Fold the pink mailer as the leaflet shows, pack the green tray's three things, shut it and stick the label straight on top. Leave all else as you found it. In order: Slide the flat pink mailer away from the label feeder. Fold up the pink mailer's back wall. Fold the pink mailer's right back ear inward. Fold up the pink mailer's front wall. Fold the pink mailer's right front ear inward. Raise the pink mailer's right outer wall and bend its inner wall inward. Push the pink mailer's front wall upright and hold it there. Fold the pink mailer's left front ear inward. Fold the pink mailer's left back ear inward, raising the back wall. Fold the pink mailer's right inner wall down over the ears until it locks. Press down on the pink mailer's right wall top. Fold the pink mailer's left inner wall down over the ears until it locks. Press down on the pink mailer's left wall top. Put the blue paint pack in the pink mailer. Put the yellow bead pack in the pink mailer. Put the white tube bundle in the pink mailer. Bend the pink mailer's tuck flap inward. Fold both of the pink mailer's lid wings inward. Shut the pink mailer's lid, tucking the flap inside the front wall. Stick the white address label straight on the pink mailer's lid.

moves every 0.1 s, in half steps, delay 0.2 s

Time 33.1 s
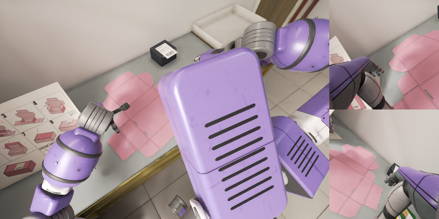C560 R531610346500600500433500574096t515488623i521606624m504606625r487607622e621571314 L434633314500600500567500426096t515512623i521394624m504394625r488393622e419610232

hold
R500496500 L500496500
R501486498e501492503 L500486500e504506506
R501474498e502480505 L500472500e510502508
R500464500e503468503 L501462498e512490507
R500454500e502460501 L501454498e511482509
R500448500502500501500e501458498 L500448500e511478509
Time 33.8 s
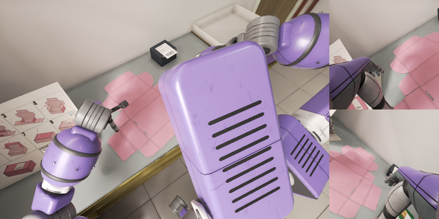C560 R531606346500600500433500574096t515488623i521606624m504606625r487607622e622569315 L434628314500600500567500426096t515512623i521394624m504394625r488393622e420610233

R500454500e501458498 L500454500e510474506
R500456500e501458498 L502456501502500501500e510472506
R500460500e500460500 L500462500e509474504
R500460500e501458498 L499460502e509470504
R500458500e501458498 L500458500e509468504
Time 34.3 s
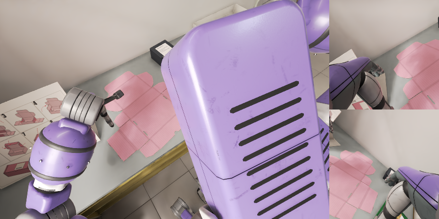C560 R531593346500600501433499574096t515488623i521606624m504606625r487607622e622557314 L434615314500600501567501426096t515512623i521394624m504394625r488393622e423604235

R500458500e501460498 L500458500e509468504
R500456500e501458498 L500456500e508468506
R500458500e501458498 L500460500e508470506
R500462500e501458498 L500462500e509470504
R500460500e501456498 L500458500e509466504
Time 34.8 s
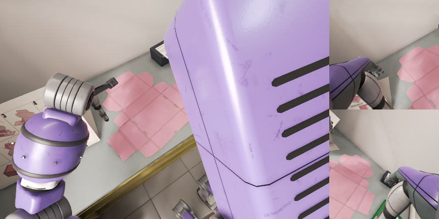C560 R531581346500600501433499574096t515488623i521606624m504606625r487607622e621546314 L434604314500600501567501426096t515512623i521394624m504394625r488393622e425595236

R500458500e501456498 L500456500e509466504
R499458502e501456498 L500460500e511468505
R499460502e500456500 L500462500e511472505
R499466502e500456500 L500466500e512474503
R500478500498500499500e501466503 L500480500498500499500e512484503
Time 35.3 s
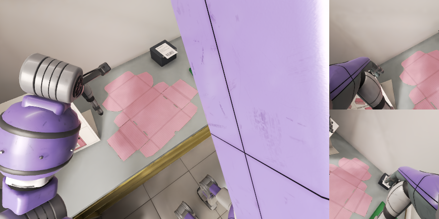C560 R531570346500600501433499574096t515488623i521606624m504606625r487607622e621534313 L434593314500600501567501426096t515512623i521394624m504394625r488393622e428587237

R500492500 L499494502e511500505
L499502502e507508505
hold
R500498500
hold
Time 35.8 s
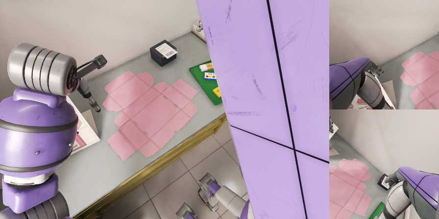C560 R531567346500600500433500574096t515488623i521606624m504606625r487607622e621527314 L434590314500600500567500426096t515512623i521394624m504394625r488393622e430584237

hold
B496501493
B486503477
B476505460
B471506452
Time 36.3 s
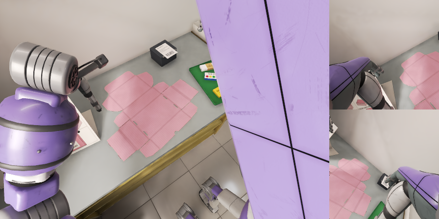C560 R533567346500600500434500575096t515488623i521606624m504606625r487607622e622527313 L436590315500600500566500425096t515512623i521394624m504394625r488393622e431584238

B475506459
B484504474
hold
hold
hold
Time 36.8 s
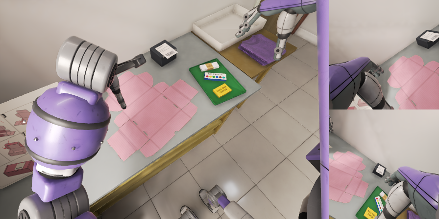C560 R556566335500600500445500583096t515488623i521606624m504606625r487607622e640527290 L455589317500600500555500417096t515512623i521394624m504394625r488393622e439584243

hold
hold
hold
hold
hold
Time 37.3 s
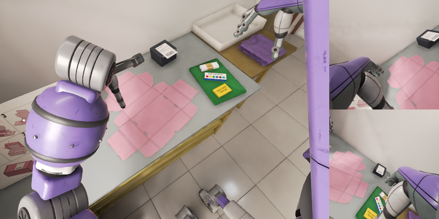C560 R555566336500600500445500583096t515488623i521606624m504606625r487607622e639527291 L454589318500600500556500417096t515512623i521394624m504394625r488393622e439584243

R503500503
R508502508499502502500
R516504517499504504500e513518499
R525508525500504508500e519528499
R531512533499504510500e525538500
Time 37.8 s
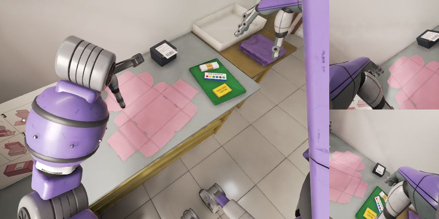C560 R556567337499600500445500584096t515488623i521606624m504606625r487607622e640528291 L454589318500600500556500417096t515512623i521394624m504394625r488393622e439584243

R534520538497504510500e526548505
R535530542497504510500e523558508
R530538543497504512500
R524548543495500511500e516570517
R514558543496496509500e508574525
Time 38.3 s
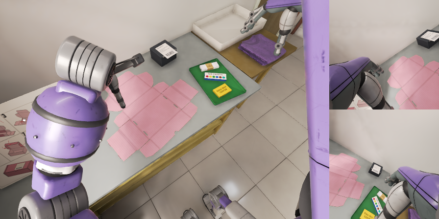C560 R564572347490599498449496586096t515488623i521606624m504606625r487607622e646540292 L454589318500600500556500417096t515512623i521394624m504394625r488393622e439584243

R500566541496494507500e498576532
R483572535495490505500e488572538
R466576528496484501500e476568543
R453574523498480499500e469566550
R442568518501478496500e460560552
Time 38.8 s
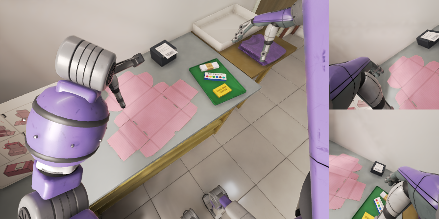C560 R564589357482598492444497583096t515488623i521606624m504606625r487607622e647560299 L454589318500600500556500417096t515512623i521394624m504394625r488393622e439584243

R433562512504478493500e454538550
R426554508506474491500e448524551
R429548504507474489500e447518546
R436540500509476488500e451512539
R444532500509478488500e454504534
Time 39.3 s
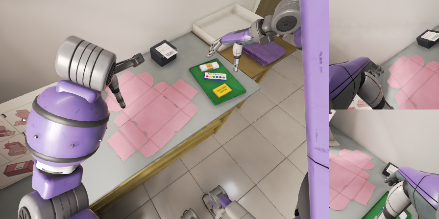C560 R547606361490599491427499568096t515488623i521606624m504606625r487607622e635573313 L454589318500600500556500417096t515512623i521394624m504394625r488393622e439585243

R452524500509480488500e458502528
R461518500509484490500e465496522
R469514498508488492500e478494515
R482508499505492495500e483496510
R490502499e493498504
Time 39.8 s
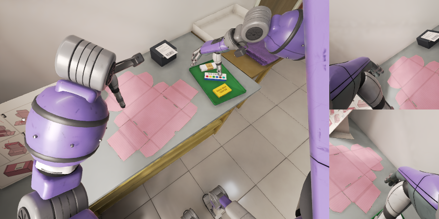C560 R534614361502600498416503554096t515488623i521606624m504606625r487607622e623574322 L454589318500600500556500417096t515512623i521394624m504394625r488393622e439584243

hold
hold
hold
hold
R482538520501490498500 L484540490498508499500e480508464
R462574542501480498500 L470582480498516499500e469528434
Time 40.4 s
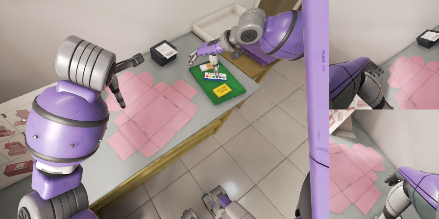C560 R532614361503600500414503551096t515488623i521606624m504606625r487607622e621573323 L454589318500600500556500417096t515512623i521394624m504394625r488393622e439584243

R452592550501476498500 L461604475498518499500e474546425
R452590550502476499500 L463602474498518499500
R454588550502476499500 L465598474498518501500
R454590550502476499500 L465598474498520501500e498548437
R452590550502476499500 L463598476496520499500
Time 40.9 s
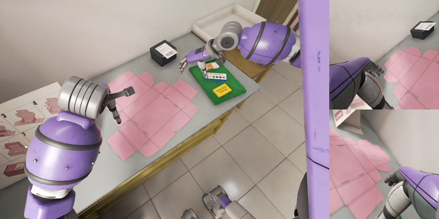C560 R523632371505600500407504537096t515488623i521606624m504606625r487607622e609581327 L447609313500600498545499411096t515512623i521394624m504394625r488393622e434592228

R455582546502478499500 L463598476496518499500
R472552530 L463598476498518501500
R491518510502496501500 L464596478498518501500
R499500502 L465598476498518501500
L468590479500516500500
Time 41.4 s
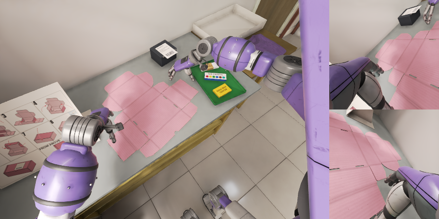C560 R512653382506600502402506519096t515488623i521606624m504606625r487607622e586591329 L437635307499600495528496404096t515512623i521394624m504394625r488393622e434603213

L479558486500510500500
L493518496
hold
hold
hold
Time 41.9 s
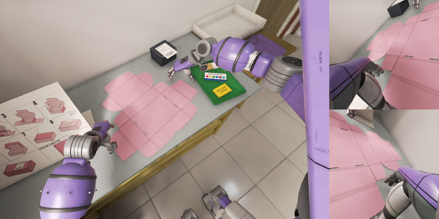C560 R512653383506600503402505518096t515488623i521606624m504606625r487607622e586591329 L431653303498600495517495402096t515512623i521394624m504394625r488393622e435607207

hold
R499520498 L500520500
R497538497 L500538500
R498536493 L502534499
R500520492 L507518498
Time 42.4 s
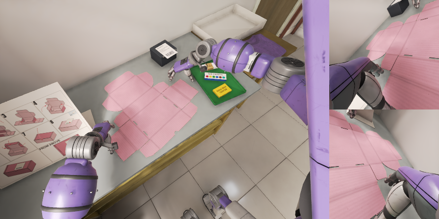C560 R512655382506600503402505518096t515488623i521606624m504606625r487607622e585592329 L431656302498600494517495402096t515512623i521394624m504394625r488393622e436607207

R503508482 L518508494
R508504471 L525506490498502499500
R519504457500502500500e552492499 L524504479498504499500
R528504447498506499500 L517504467498506499500m501502501
R532502442498508499500 L514504462498508499500m501503501
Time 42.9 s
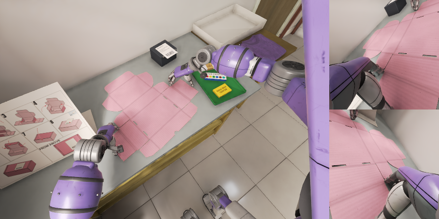C560 R513659378505600503402505519096t515488623i521606624m503608625r487607622e588594328 L434659301497600495517496401096t515512623i521394624m503392625r488393622e437609205

R530502440499506498500m501498501 L512504462498508499500m501504501
R530502442499506498500 L514504462496508499500m501505501
R529504443498506499500m501497501 L514504462496508499500m501505501
R532504442498508499500i501500500 L514504462496508499500m501505501e491480465
R532504442499508498500 L512504462498508499500
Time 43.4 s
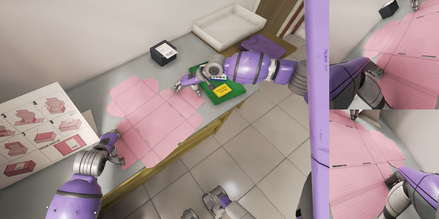C560 R521659363505600503403504525096t515488623i521606624m504608625r487607622e605592326 L438659292496600495510496401096t515512623i521394624m504392625r488393622e436608197

R530504442499506498500 L512504462498508499500i501500500m500505501
R530504442497506497500 L514504462497508497500
R530504442497506497500m500497500 L514504462497508497500
R532504442499506498500 L514504462496508499500m500504501
R530504442499506498500 L513504464496508499500i501499500
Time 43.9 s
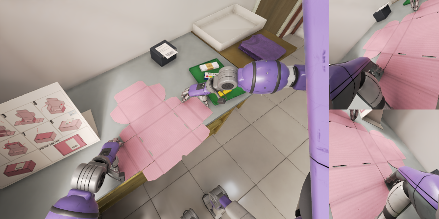C560 R528659347505600502405504532096t515488623i521606624m504607625r487607622e617590321 L441659283497600496503496400096t515512623i521395624m504394625r488393622e434603187

R529502445499506498500e528486487 L513502466496508499500
R518488472498504499500i501500500 L504490478
R510474503498500499500 L498478493498504499500t500498501i500503501m501504500r500503500
R517476539499484504500m500501500 L515480506499514502500t500492501i499508501m500507499r500508500
R529484565499470510500i499500500 L541492511501528504500t500488501i499511500m500509499r500512500
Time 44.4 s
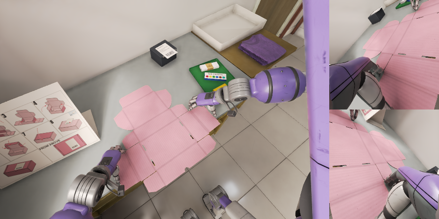C560 R535657336505600502407504536096t515488623i522606624m504605625r487607622e626587317 L443657275496600495498495400096t515512623i522395624m504397626r488393622e434598181

R536488577500466515500m500502500 L559498513502534507500t500494502i500501500m500501500r500507500
R535486581502464515500 L562500514504536507500t500486503i500505500m500502500r500504500
R533486579502464515500 L565502513505536505500t500501500i500499499m500503500r500502500
R529486573498464516500 L565502513503536505500i500502499m500504500
R527488573498464516500 L567500511503536505500t500505498i500501499
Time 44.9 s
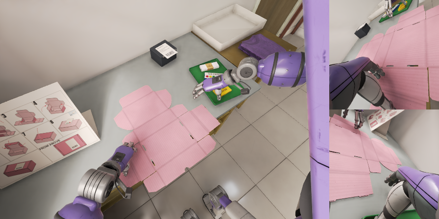C560 R542653354495600502401495510096t515488623i521606624m504606625r487607622e629583316 L455656279490600499471497404078t515497627i521405626m504404625r488405622e434600184

R524488566498466514500 L570500510505536503500t500500499
R516492541499478510500 L574502509505536503500t500498499
R505496514 L574500509505534503500t500491501i500506501m500503500
L575498507505534503500t500499500i501500500m499500500
R500500500501500498500 L580500504505536503500i500499500m500499500
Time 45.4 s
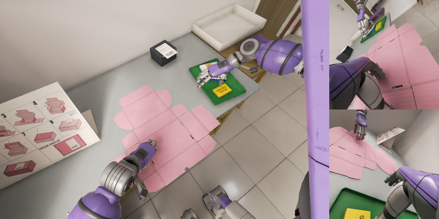C560 R547650369482598497403482484096t515488623i521606624m504606625r487607622e621588320 L474656282487599507441498419078t515500624i521407625m504407625r488406622e435606191

L580500502505536503500
L578500502506534502500
L545500501504520501500
L516500500
hold
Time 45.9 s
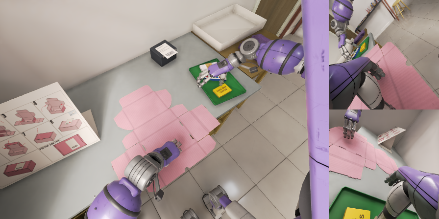C560 R548650369483599497403483484096t515488623i521606624m504606625r487607622e620588320 L494656283488598516419500441077t515499625i521407626m504407625r488406622e439612201

hold
hold
Rt517508502i501507497m500503500r500501500
Rt548539497i502516492m500512497r499508497
Rt559569480i504529481m500528492r498521491
Rt537588460i504527480m500535484r497525486
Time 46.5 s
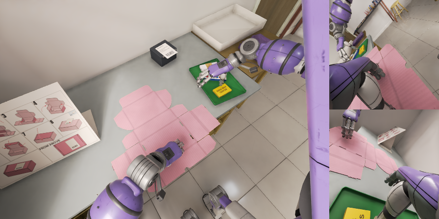C560 R548650369483599497403483484096t519489624i521607624m504607625r487607622e620588320 L495656283488598517419500442078t515499625i521407626m504407625r488406622e439613202

Rt495580455i503517486m500528484r496526482
Rt478550470i502506494m501516488
Rt480523486i501504495m501510491r498510490
Rt491507497i501504495r499504495
R496504501t496502500 L500502500502500501500
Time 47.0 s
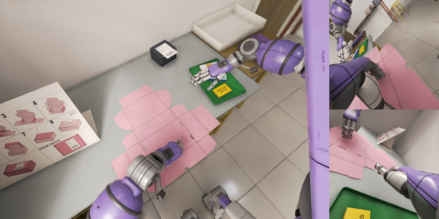C560 R548650369483599497403483484032t565596579i526639602m504648607r483641602e620588320 L495656283488598517419500442078t515499625i521407626m504407625r488406622e439613202

R473526499499502504500 L502514501507500504500
R449550499498502508500t500500499 L502528501512502509500
R436560500497502510500t500501499 L502532501514502510500
R436560500499504510500 L500524500514500510500e506508483
R434562499499504510500 L501516498i500499500
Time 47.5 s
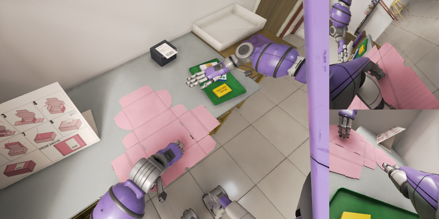C560 R542655369480598497403480485030t556603575i527643597m505654602r482644597e616592321 L495658283485596522418500442078t515500625i521407626m504407625r488406622e440614200

R435558498500504508500e441538503
R425540485500498508500e446528502 L498506499499500502500
R417524470500494508500e449524499
R413514461500492508500e451522498
R408512458500490508500e445522496
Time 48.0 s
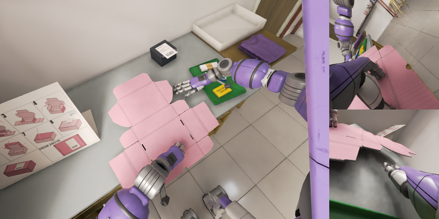C560 R523670367472596496405471486030t556604574i527643597m505654602r482644597e600603322 L496661283481594529418501443078t515500625i521407626m504407625r488406622e441616197

R402510456498482506500e424518497 Lm500500501
R407504459499478502500e416508499 L493502502496498499500t500503500i500497500m500496502r500497500
R441500472500484500500 L479490517486498492500t500509500i500492500m500489501r500492500
R478500490 L459478537473500485500t500512498i500492499m500483500r500491500
L444484558468500481500i500493498m499484499r500493500
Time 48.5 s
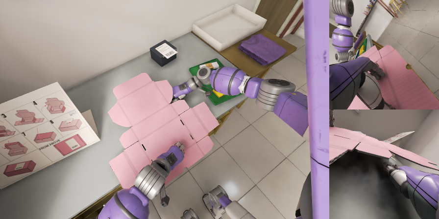C560 R498673356467594491410466474030t556604574i527643597m505654602r482644597e582608322 L495661283482594529418501442079t515500625i521406626m504407625r488405622e441615197

L442494565470500482500t500504499i500495499m499490499r500494500
L462506544480498489500
L483514518488498497500m497502501r500498500
L495522505m497506502
L496526501495498503500m496508502
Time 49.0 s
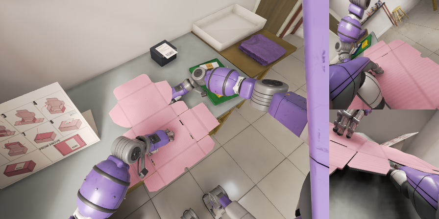C560 R496673355468594490410466472030t556604574i527643597m505654602r482644597e579608322 L485658294497600507418501443096t515512623i521394624m506384623r487393622e438610211

L496526499m496509503
Lm496511503
Lm496513503
Lm496514503
R496498499500498500500 L494518498t501497501m497516504
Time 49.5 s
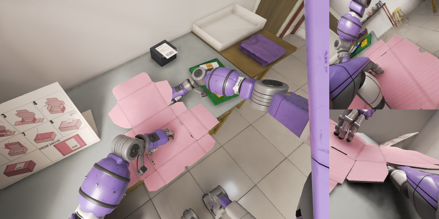C560 R496673354468594490410466472030t556604574i527643597m505654602r482644597e579608322 L485660295498600506418501443096t515514622i521394624m505385623r487393622e438611212

R480494482500490500500 L494516500i501500500m497516504
R462490463500484500500 L491516502497498505500m498516504
R467488460500482500500 L492516500507496514500t500496502m498516504
R484486467502482501500 L495516497517496523500m499515503
R493486471502482501500 L497518495522496526500t500495501m498514502
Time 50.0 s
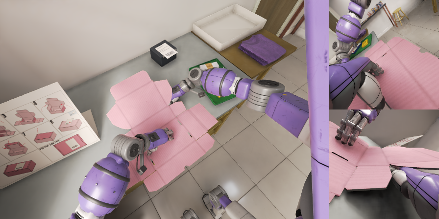C560 R491671350468594487413465465029t555604574i527643597m505654602r482644597e576608322 L484659296497600508418502443096t516514622i521395624m504391625r487393622e438611212

R499484473502482499500 L497518495524496527500m498513502
R503484472501484498500t502499500 L496516493526496527500m499509502
R506482470500486500500 L498516493526498527500t500497501i499501500
R508484469500488500500t505499498 L500516494525498525500t500498501m501501500
R510486470500488500500e525490507 L502518494526498525500i500504502m501497500
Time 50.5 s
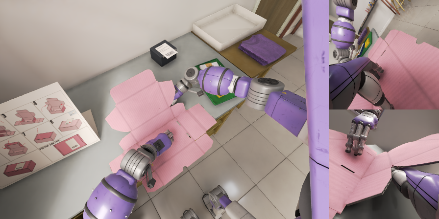C560 R490667343471594482419466453029t551605576i527643597m505654602r482644597e575606322 L484659296478592532419501442096t515511623i521391623m502403627r487393622e439612204

R514492471e530492506 L502518494528496526500t500501500i501506502m501493499
R518496472 L499516496525496525500t501502499i502507502m501491498
R520500472t507499498 L499514498514498518500t501503499i503507503
R520502472 Lt502505498i503508503m501496499
R519506474t508498498 Lt502505498i504509503
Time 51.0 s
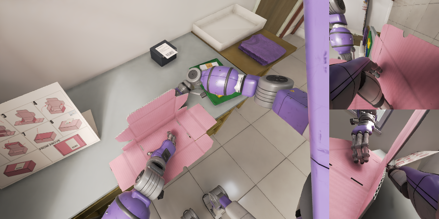C560 R494664335472594481422466448028t551605575i527643597m505654602r482644597e582605324 L485660295462575554419501441096t514512622i518391622m503396626r487393622e443618194

R519510474t510497499 Lt502505498i504510503
R519516476t511496499 Li505511503
R516518477t509497500 Li505512504
R510512486502498501500t509497500 Lt501499500i505514504
Lt500496502i505516505
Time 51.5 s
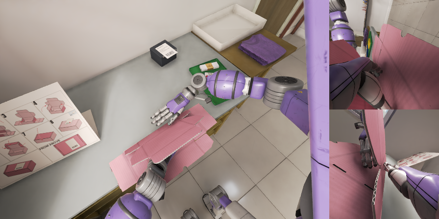C560 R498666329471594480422465448029t555605573i527643597m505654602r482644597e590606323 L485660295462574555419502441096t515518620i518392623m504394625r487393622e444619193

R498502501t509495501 Lt500495503i506516505
R493496511t507496501 Lt503495503
R489492520t505497502 Lt501496502i506516504
R485492525 Li506515504
R483496527t503498501 Lt500497501i506515504
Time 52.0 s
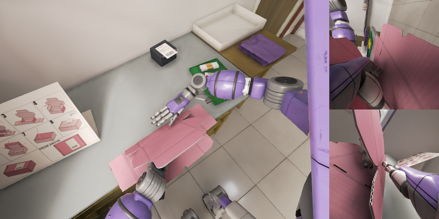C560 R497665330472594480422465448030t559603573i527643597m505654602r482644597e590606323 L485659295462574556419502441096t515514622i519394624m504394625r487393622e445619193

R481502524t504497501 Li507515504
R481504526t504498501e466494504
R483504527t504498501e464492503
R485506527502504499500
R487512526500510500500t502499500 Lt501499500
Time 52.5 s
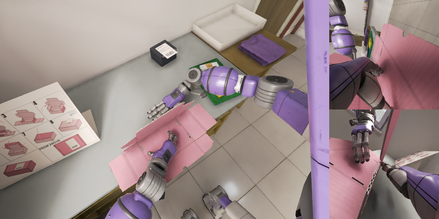C560 R493664337471594481422465447032t561601575i527643597m505654602r482644597e582605323 L485659295462574556419502441096t515512623i520394624m504394625r487393622e445619193

R491516527500512500500t499501500
R492520529502512501500t498501500
R492526539t496502500
R499524545502502499500t495502500 L491516496493498504500t501500500
R526502550507498487500t495502500 L491506496487500501500
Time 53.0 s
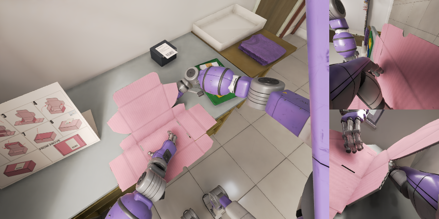C560 R490668344470594483418466454032t561601575i527643597m505654602r482644597e575606322 L485659295462574556419503441096t515511623i521394624m504394625r487393622e445619193

R556480554512494478500 L490494497482500497500i506515503
R570472555515492473500 L494490500481500493500t500501500
R573472554517492473500 L494492500480500491500
R570474549517492473500e525456523 L491496502476500488500i503504501
R570476543515494475500 L490496506473500485500
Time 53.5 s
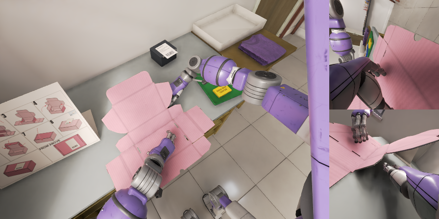C560 R502666358486599491416483448030t556604575i527643597m505654602r482644597e570600324 L484657295466581548419502441096t516512623i525407627m504394625r487393622e442616196

R580488525508496484500 L488498507472500482500
R585502506 L483500508470500482500i500501500
R557506496 L483500508472500482500i498500500
R521502497 L483500508472500482500i497499500
L486500507472498480500i495490498
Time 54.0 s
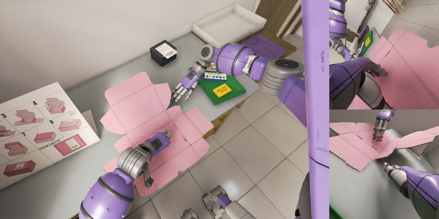C560 R524663366500600500417500444030t555604575i527643597m505654602r482644597e583593329 L481657296480595526419499441096t515512623i527408627m504394625r487393622e437610204

L490500508474498481500i495488497
L497506505484500490500i497490497
L499510502i499495498
L501514498
L499516498500500500500
